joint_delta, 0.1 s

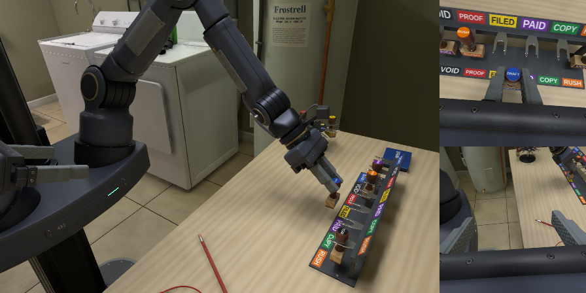R joints 11 -2 0 137 53 59 48, 293 -80 267, 12 88 -45, 99 -11 5, 110. L joints 0 44 -21 97 134 12 30, 640 308 94, 72 -2 -69, -3 -100 0, 22. Torso joints 521. Camera 745 -271 512, -50 71 -49, 83 55 -6

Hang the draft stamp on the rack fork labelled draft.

L639482621465372461534478
